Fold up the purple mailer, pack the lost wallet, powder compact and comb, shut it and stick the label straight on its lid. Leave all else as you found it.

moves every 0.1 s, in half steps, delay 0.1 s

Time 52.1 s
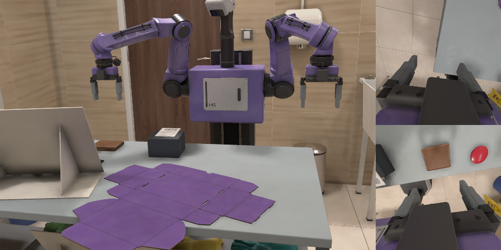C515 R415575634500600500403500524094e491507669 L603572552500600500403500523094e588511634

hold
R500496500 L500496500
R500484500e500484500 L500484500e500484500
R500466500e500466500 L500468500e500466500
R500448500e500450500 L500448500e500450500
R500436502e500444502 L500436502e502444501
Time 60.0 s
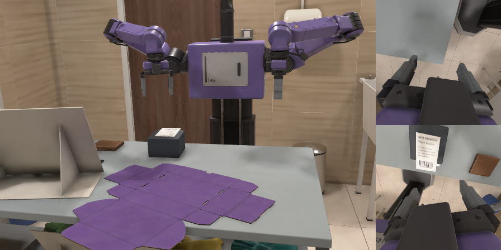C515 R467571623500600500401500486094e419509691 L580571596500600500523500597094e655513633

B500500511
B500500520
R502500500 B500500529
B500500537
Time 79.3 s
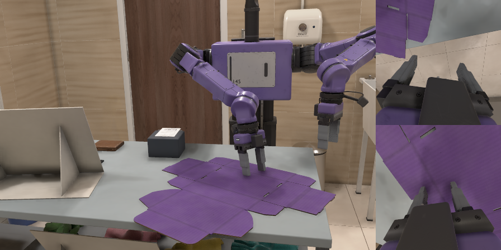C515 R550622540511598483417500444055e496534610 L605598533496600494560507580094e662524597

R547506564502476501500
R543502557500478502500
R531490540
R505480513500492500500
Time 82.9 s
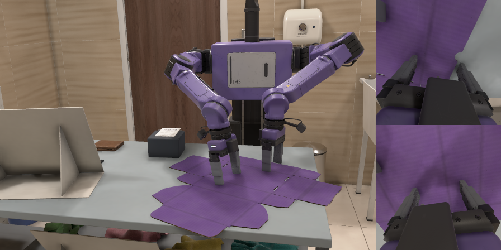C515 R527622530514598489439500420094e489544610 L566622553496600495554506584094e635529587

L487500481507500511500
L492498485514500521500
R500518500 L494496491520500532500
L496496491523500535500
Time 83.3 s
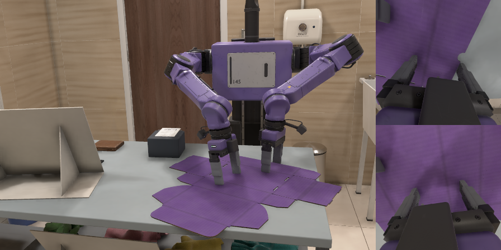C515 R527622530514598489439500420094e490544610 L565622551493600499554505584094e636532586

L494496491518502529500
L494496491509504518500
L488496495499514511500
L487494497494524508500
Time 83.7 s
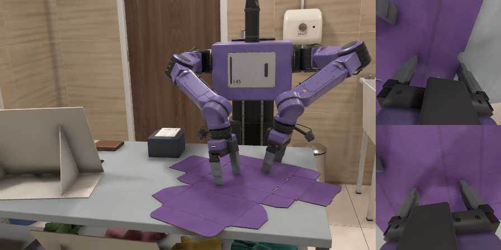C515 R527622530514599489439500421094e489544610 L565622551477597510554504584094e643537587

L488490495493522504500
L493482489
L494474485e504498501
L491466482499502502500e502494501
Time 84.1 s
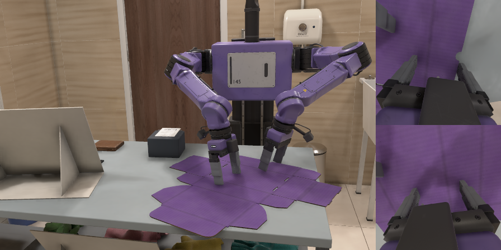C515 R527622530514598489439500421094e489544610 L564621551476596511563507577094e643537587

L486458479
L480454476
L474450469
L468454465
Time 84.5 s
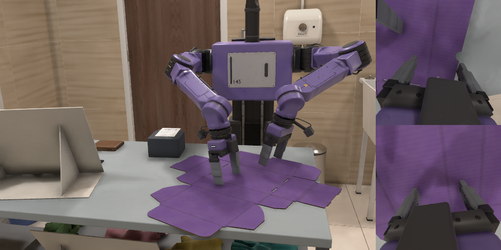C515 R527622530514598489439500421093e489544610 L563615549476596511564507577094e643536587

L463462458
L459470453
L456482447
L455494445
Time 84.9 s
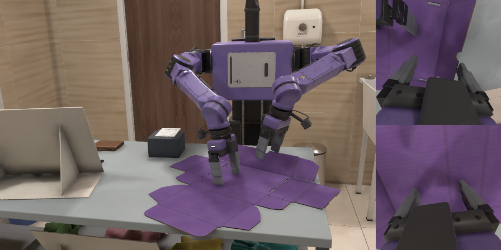C515 R526622530514599489439500421093e490544610 L559608544476596511564507577094e636534586

L458504447
L463512450
L465518453
L468522456
